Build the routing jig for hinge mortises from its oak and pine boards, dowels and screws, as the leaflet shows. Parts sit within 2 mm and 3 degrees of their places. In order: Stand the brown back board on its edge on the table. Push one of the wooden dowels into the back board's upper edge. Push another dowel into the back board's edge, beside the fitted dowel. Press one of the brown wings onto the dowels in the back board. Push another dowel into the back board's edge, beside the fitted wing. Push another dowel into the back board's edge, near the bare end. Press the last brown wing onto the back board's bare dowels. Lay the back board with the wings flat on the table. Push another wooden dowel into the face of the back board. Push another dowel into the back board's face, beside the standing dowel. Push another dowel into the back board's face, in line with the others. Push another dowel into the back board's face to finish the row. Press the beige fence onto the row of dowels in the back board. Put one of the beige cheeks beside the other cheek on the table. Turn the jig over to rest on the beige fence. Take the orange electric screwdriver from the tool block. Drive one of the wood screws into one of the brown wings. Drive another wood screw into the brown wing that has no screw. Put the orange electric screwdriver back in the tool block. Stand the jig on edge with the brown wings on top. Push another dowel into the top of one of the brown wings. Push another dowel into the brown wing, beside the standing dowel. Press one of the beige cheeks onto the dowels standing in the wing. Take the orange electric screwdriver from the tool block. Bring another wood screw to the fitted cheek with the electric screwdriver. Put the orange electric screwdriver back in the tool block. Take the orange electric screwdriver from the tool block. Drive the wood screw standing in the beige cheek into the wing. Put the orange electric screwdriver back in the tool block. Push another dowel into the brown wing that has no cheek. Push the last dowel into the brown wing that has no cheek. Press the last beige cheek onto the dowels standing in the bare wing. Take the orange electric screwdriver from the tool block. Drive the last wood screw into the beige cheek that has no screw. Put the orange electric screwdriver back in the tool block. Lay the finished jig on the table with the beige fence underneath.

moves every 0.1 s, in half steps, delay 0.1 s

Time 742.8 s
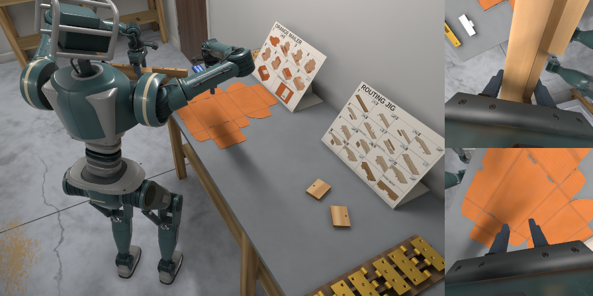C545 R483737581500600500519500598040e512662514 L398730605500600500482500402058e328654584

B509501507
B510501507
B511501508
B511502508
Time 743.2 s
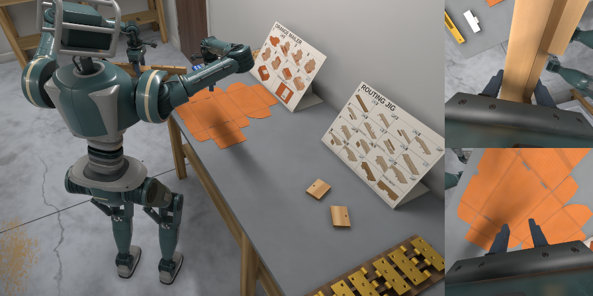C545 R481737587500600500517500599040e511662520 L396730609500600500484500401058e327654587

B510502508
B510501508
B509501507
B509501507
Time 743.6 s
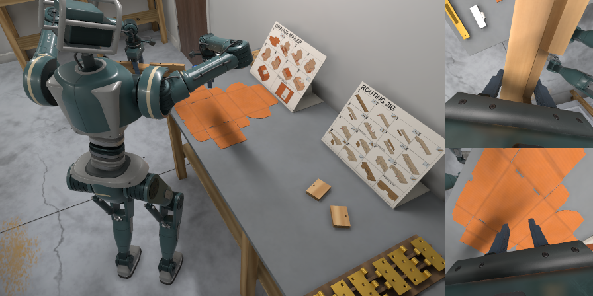C545 R479737594500600500514500599040e511662528 L393730614500600500487500401058e325654590

B508501506
B507501505
B505501504
hold
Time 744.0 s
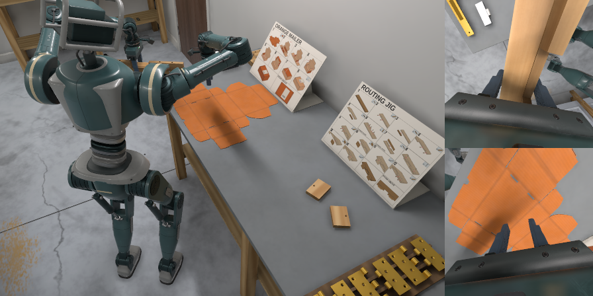C545 R478737598500600500513500599040e511662533 L391730618500600500488500401058e323654592

B502500501
hold
B502500501
B502501503
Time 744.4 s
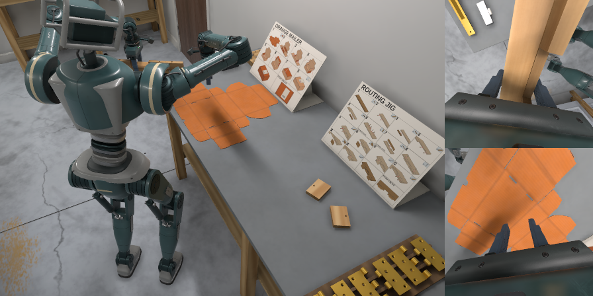C545 R478737599500600500512500599040e510662535 L391730618500600500488500401058e323654593

B504501504
B506501505
B508501505
B509501506
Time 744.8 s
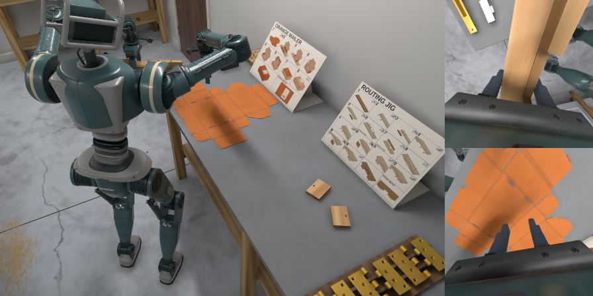C545 R476737602500600500511500599040e510662538 L389730620500600500490500401058e322654594

B509501507
B509501508
B510501508
B511501508
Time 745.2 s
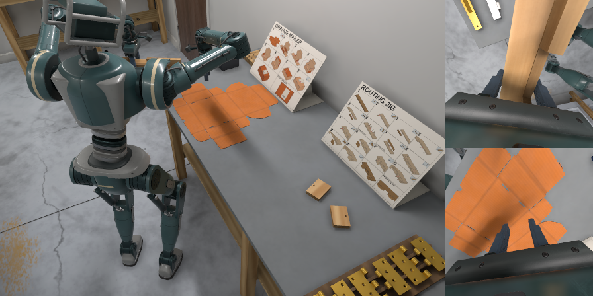C545 R474737608500600500509500600040e509662544 L387730624500600500492500400058e320654597

B511502508
B510502508
B509502507
B508501506
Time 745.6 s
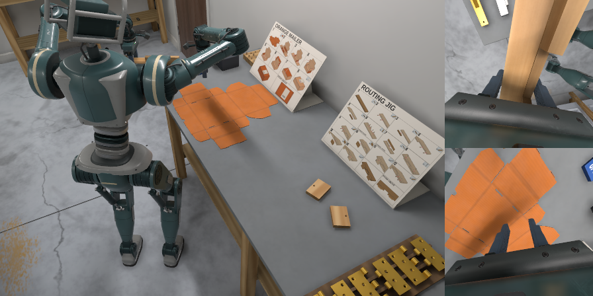C545 R472737615500600500507500600040e508662552 L384730629500600500494500400058e318654600

B508501506
B507500505
B505500504
B503501502
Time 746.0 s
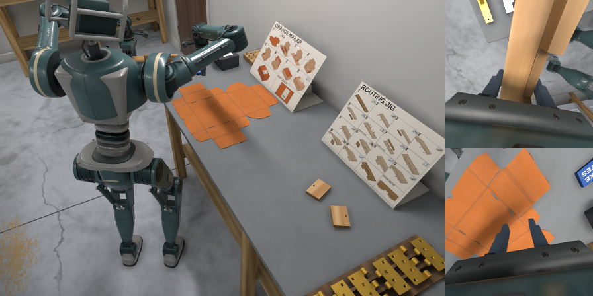C545 R470737619500600500505500600040e508662557 L383730632500600500496500400058e316654602

B501501501
hold
B502500502
B504500503
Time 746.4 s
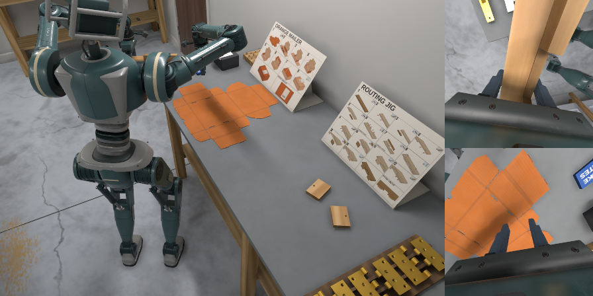C545 R470737620500600500505500600040e507662558 L382730632500600500496500400058e316654602

B505500504
B506501504
B507501505
B508501506
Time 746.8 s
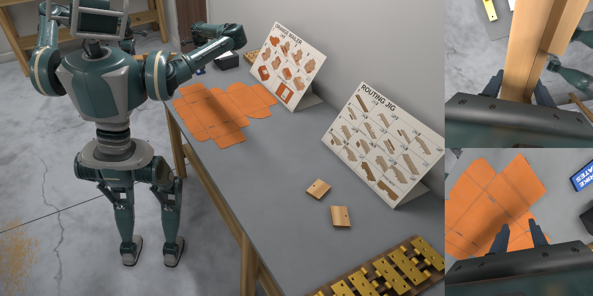C545 R469737623500600500504500600040e507662562 L381730634500600500497500400058e315654603

B509501507
B510502508
B511502508
B511501508
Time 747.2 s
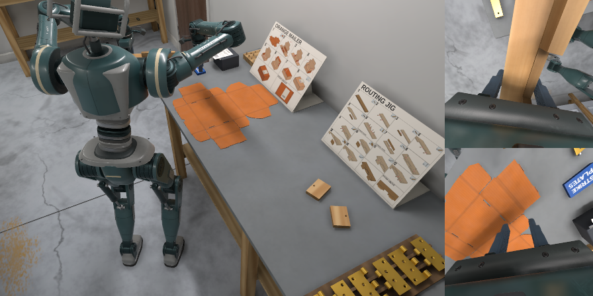C545 R466737629500600500501500600040e506662568 L378730638500600500499500400058e313654606

B510501508
B509501508
B509502507
B509501507
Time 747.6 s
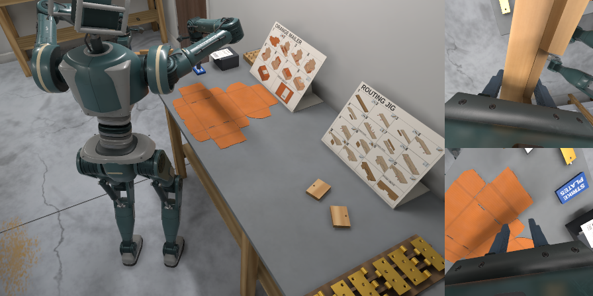C545 R463737635500600500499500600040e504662575 L375730642500600500502500400058e311654608

B508501506
B507501505
B505501504
B503500503
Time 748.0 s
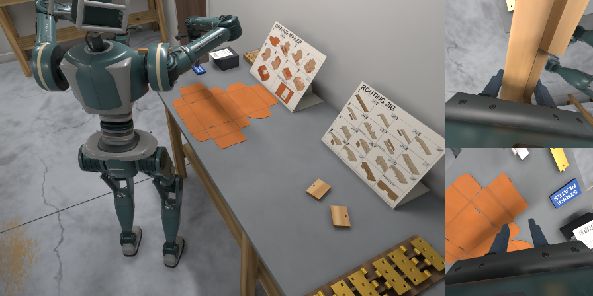C545 R461737640500600500498500600040e503662580 L372730646500600500503500400058e309654611

B502500501
hold
B501500501
B503501503
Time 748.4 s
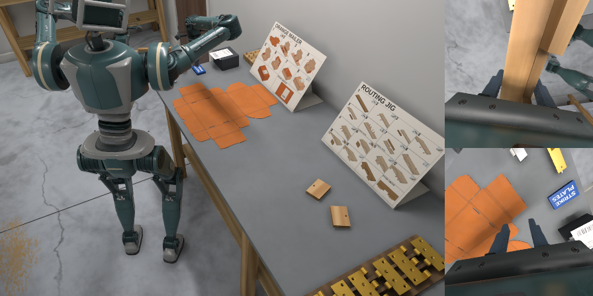C545 R460737641500600500497500600040e503662582 L372730646500600500504500400058e308654611

B505501504
B506501504
B507501505
B508501506
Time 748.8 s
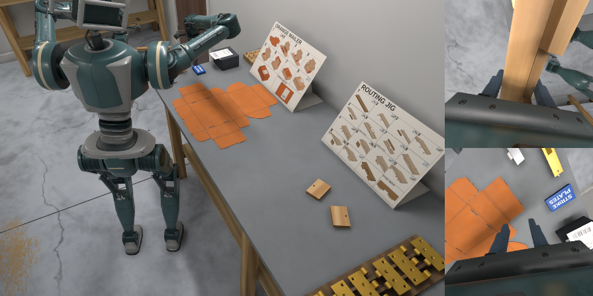C545 R459737644500600500496500600040e502662585 L370730648500600500505500400058e307654612

B509501507
B510501508
B511501508
B511502508
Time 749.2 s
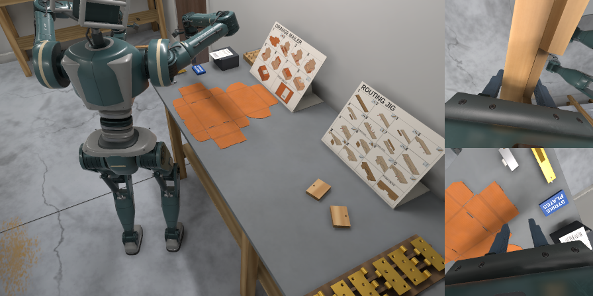C545 R456737648500600500494500600040e500662591 L368730651500600500507500400058e305654614

B510502508
B510502508
B509501507
B509501507
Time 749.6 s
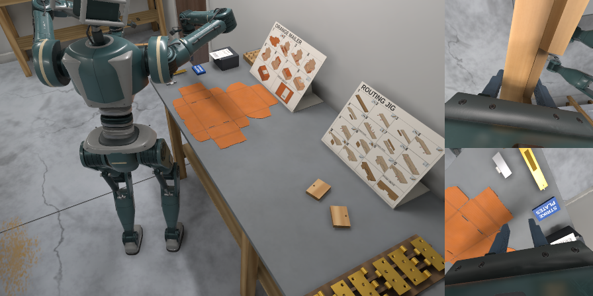C545 R453737654500600500492500600040e498662598 L364730655500600500509500400058e303654617

B508501506
B506501505
B505500504
B503500503
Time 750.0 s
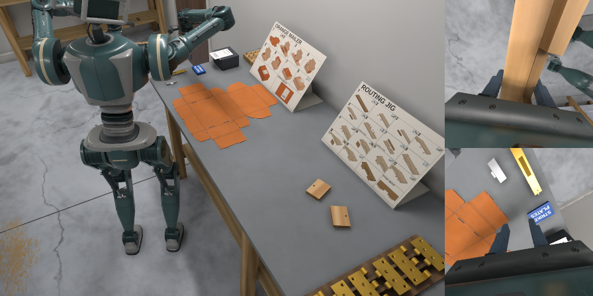C545 R450737659500600500490500599040e496662603 L361730659500600500511500401058e301654619

hold
B501500500
B502500501
B503501502
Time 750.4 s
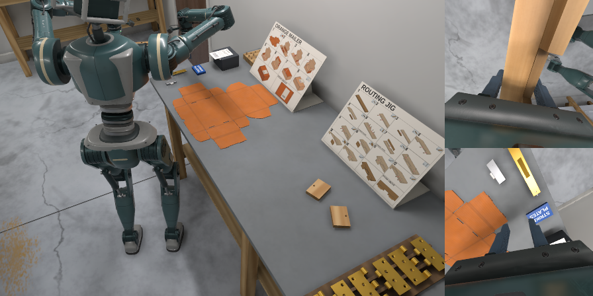C545 R449737660500600500490500599040e496662605 L361730659500600500511500401058e300654619

B504501504
B506501505
B508501506
B509501506
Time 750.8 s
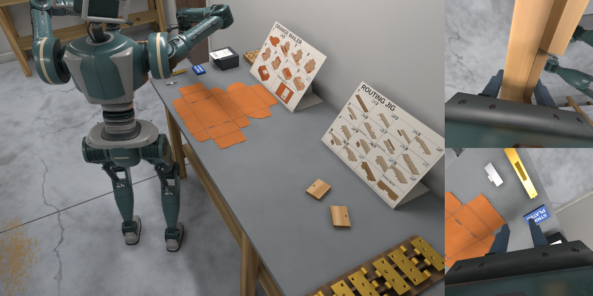C545 R447737663500600500488500599040e495662608 L359730661500600500512500401058e299654620

B509501507
B510501507
B510502508
B510502508
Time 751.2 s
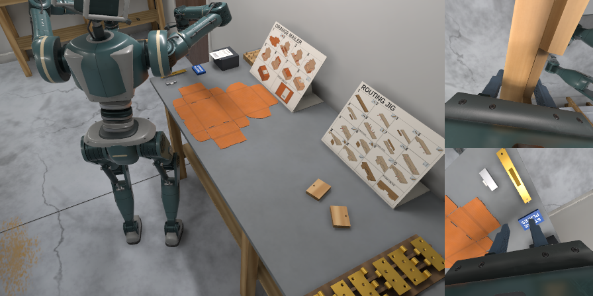C545 R445737668500600500487500599040e493662614 L356730664500600500514500401058e297654622

B510501508
B510501508
B510501507
B509501507
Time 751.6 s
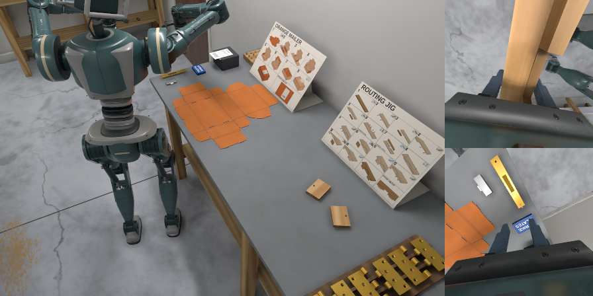C545 R441737674500600500484500599040e490662621 L352730668500600500517500401058e294654625

B508501506
B506501505
B505501503
B503501503
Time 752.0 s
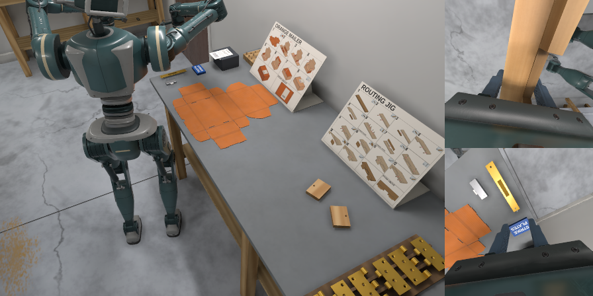C545 R438737678500600500483500598040e488662626 L350730670500600500518500402058e292654626

hold
B501500501
hold
hold
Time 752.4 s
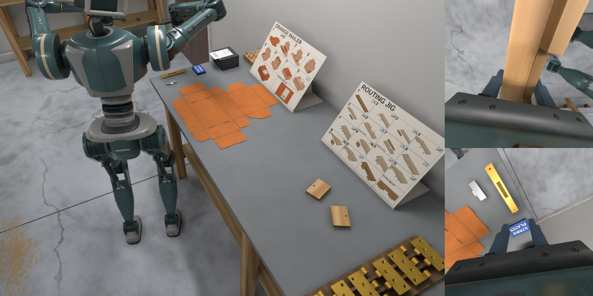C545 R437737679500600500482500598040e488662627 L349730671500600500519500402058e291654627

hold
hold
L500500500500500500500
R502500500500500500480 L500500500
R518502506502510500500
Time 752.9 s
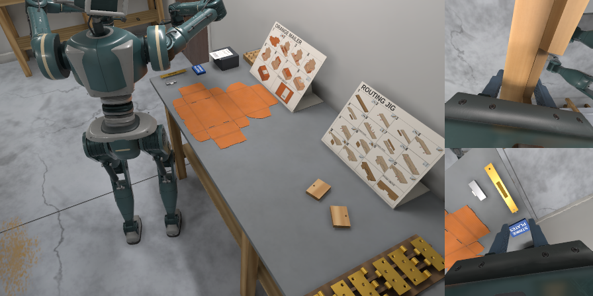C545 R437737679500600500482500598040e488662628 L349730671500600500519500402058e291654627

R542502513506522501500
R571504522511536502500
R591508528515544503500
R602508531517550504500
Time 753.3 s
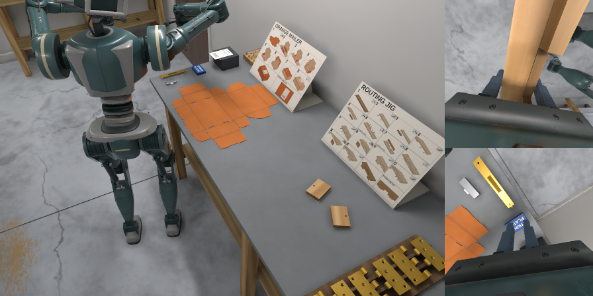C545 R445738682500600504497496600020e491664624 L348731671500600500519500402058e291654627

R609508534518556506500e540532453
R611508535516556508500e533528457
R611510535516556508500
R609508534517556510500
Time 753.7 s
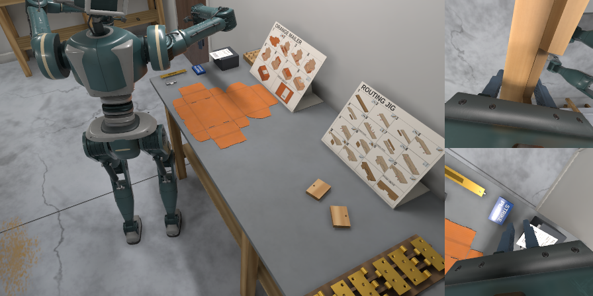C545 R464740688500599515531486594020e500669615 L349730671500600500519500402058e291654627

R609508534517556512500
R613508533518554514500
R611508535518554514500
R611508535518554516500
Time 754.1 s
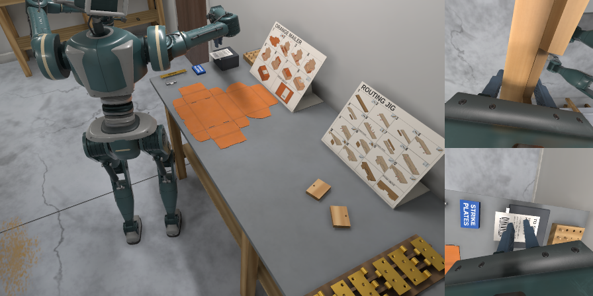C545 R490742697499596528570481569020e503673609 L349730671500600500519500402058e291654627

R609508535519552518500
R611508535519552520500
R607510534518552522500e484514528
R589524528516546523500e480518536
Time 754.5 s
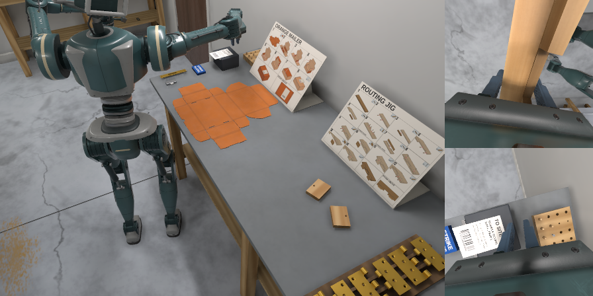C545 R514744705500592540593486534020e503676610 L349730671500600500519500402058e291654627

R565542523515540519500e477534534
R536552514512528514500e484538527
R514548507506518509500
R501528504
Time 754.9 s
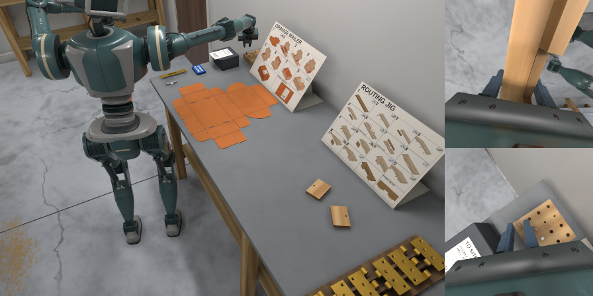C545 R529750709500588548600497506020e498682617 L348731671500600500519500402058e291654627

R498512500502502501500
hold
R500500498500500500500
hold
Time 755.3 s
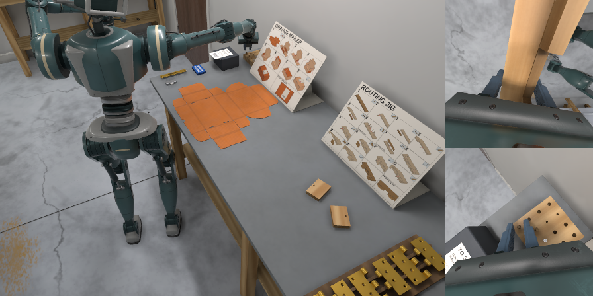C545 R529755710500586550600500500020e498685618 L348731671500600500519500402058e291654627

hold
hold
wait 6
R496514499
R494528499
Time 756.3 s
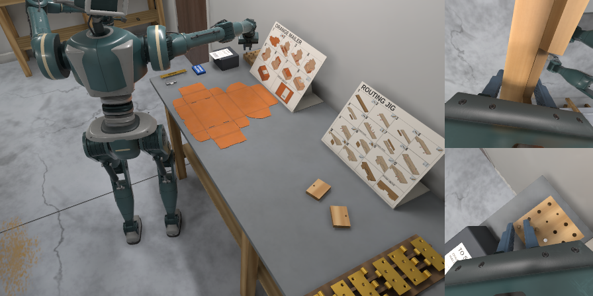C545 R529755710500587550600500500020e498684618 L349731671500600500519500402058e291654627

R496534499
R500530498
R501518498
hold
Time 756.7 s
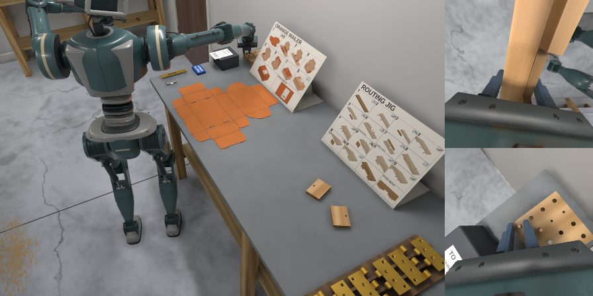C545 R528761710500587550600500500020e496688619 L349731671500600500519500402058e291654627

hold
R500498500500500500480
hold
hold
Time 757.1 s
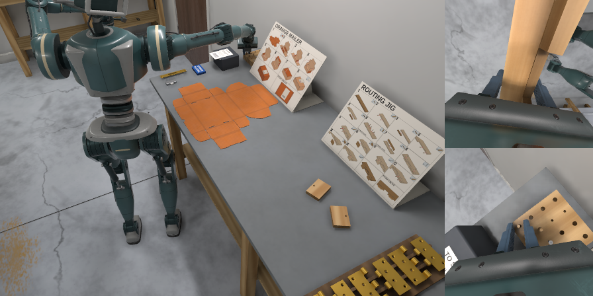C545 R529762710500587550600500500016e496688620 L348731671500600500519500402058e291654627

hold
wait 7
R500500498
hold
hold
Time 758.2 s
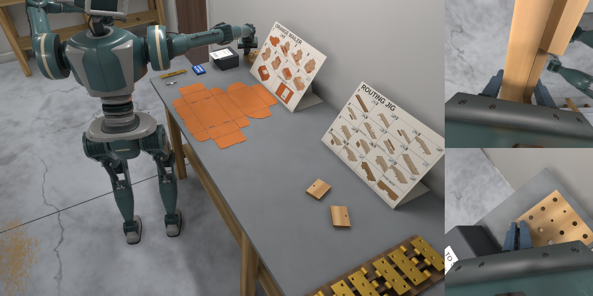C545 R529762710500587550600500500006e496688620 L349731671500600500519500402058e291654627

hold
R500472500
R496442501
R484418504500494500500
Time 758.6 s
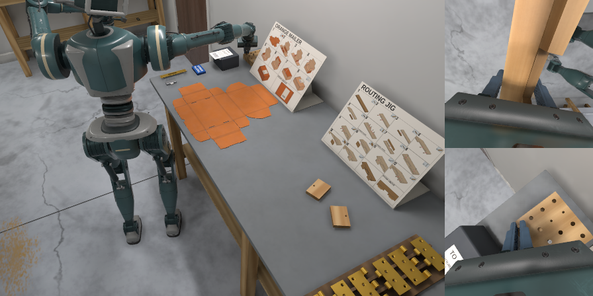C545 R528758710500587550600500500006e497687619 L349731671500600500519500402058e291654627

R463416509500488500500
R434434518500484500500
R409456524498484500500
R394472528498482500500
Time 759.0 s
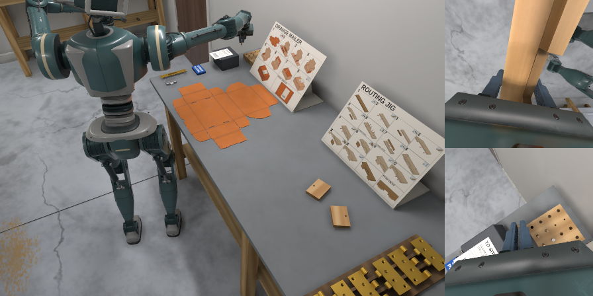C545 R518743712496587550600500509006e500678615 L349731671500600500519500402058e291654627

R392476528500482500500
R399480526500484500500
R411480523500486500500e484482520
R427484520500488502500e485484516
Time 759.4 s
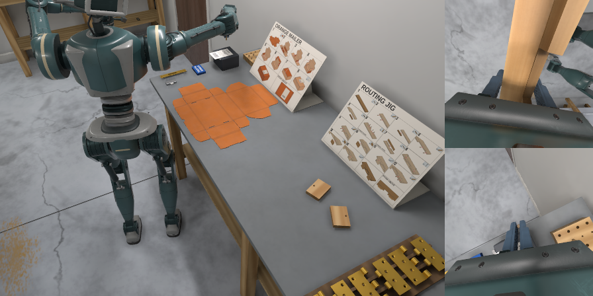C545 R496738718490587548598500521006e498675617 L349731671500600500519500402058e291654627

R446488513502490501500
R471494507
hold
hold
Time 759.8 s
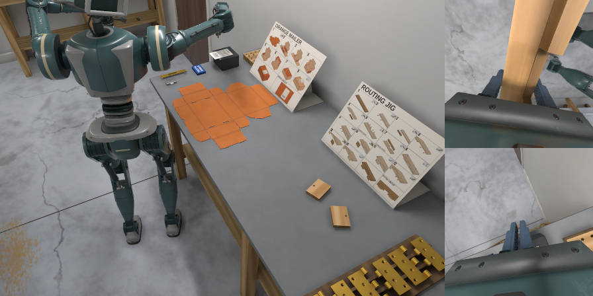C545 R487736720487587548596500526006e496673620 L349731671500600500519500402058e291654627

hold
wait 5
B500500499
B499500497
B498500494
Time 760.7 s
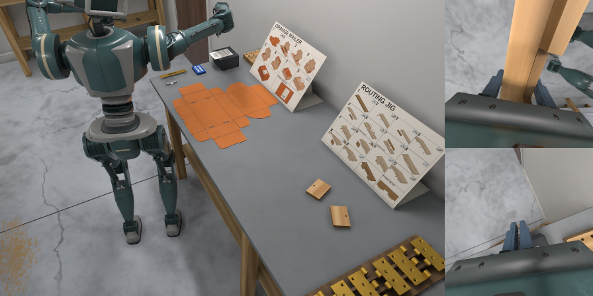C545 R487736720487587548597500526006e496673620 L349731671500600500519500402058e291654627

R501498498 B497499491
B496499489
B496499487
B495500486
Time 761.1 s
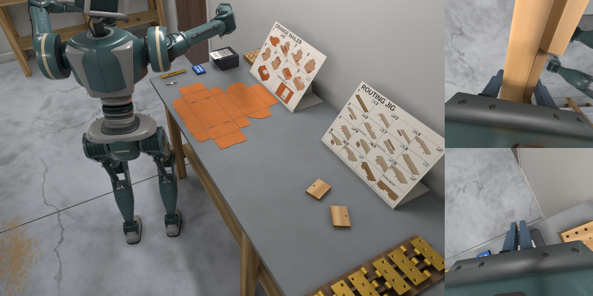C545 R492736716488586549597500523006e498673616 L352731671500600500516500401058e294654628

B495500484
B494500483
B495499483
R500500500 B494499483
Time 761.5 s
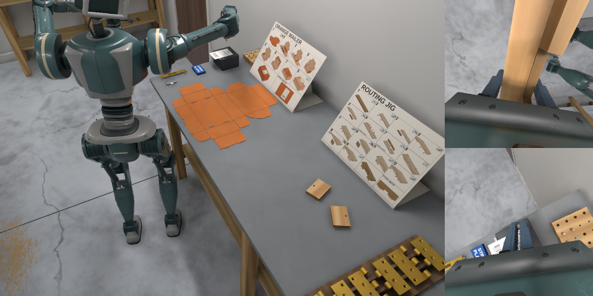C545 R499736709490586549598500519006e501673608 L357731670500600500512500401058e297654630

B495499483
B495499483
B495499485
B495500487
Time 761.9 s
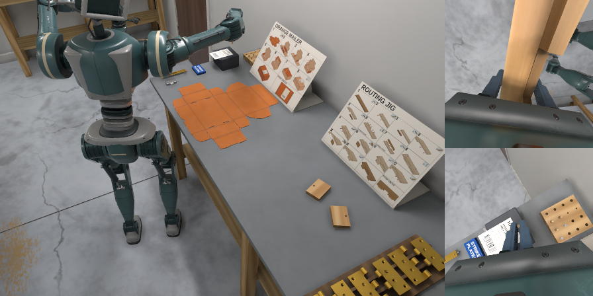C545 R508736699493586550599500514006e505673600 L365731668500600500506500400058e302654632

B496500489
B497500491
B498499493
B499500495
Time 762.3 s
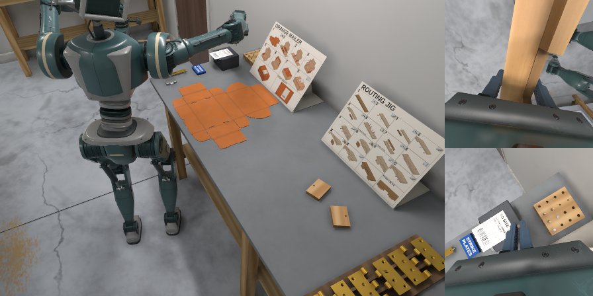C545 R513736694495586550599500511006e506673594 L368731667500600500503500400058e305654632

hold
B499500498
B499499497
B498499494
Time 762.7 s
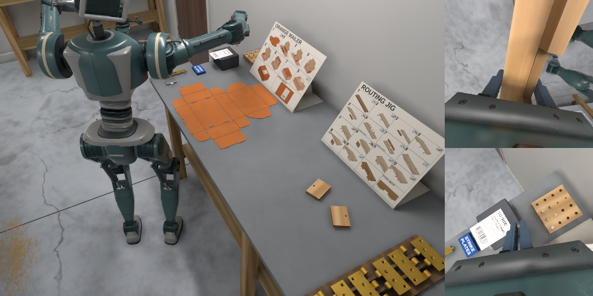C545 R514736692495587550599500510006e507673592 L369731667500600500502500400058e306654633

B497500491
B496500489
B496500487
B495499485
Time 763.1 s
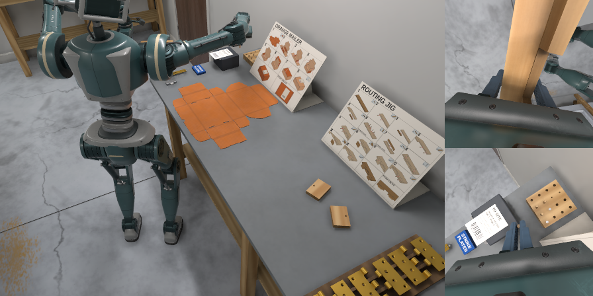C545 R517736688496586550600500508006e508673588 L372731666500600500500500400058e308654633

B495499484
B494499483
B494499483
B494499483
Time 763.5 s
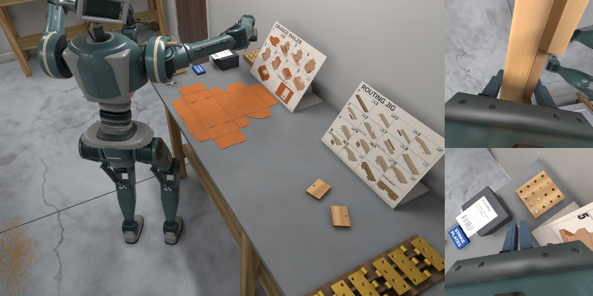C545 R524736680498586550600500503006e510673580 L378731664500600500495500400058e312654634

B495500483
B495500484
B495500485
B496499486
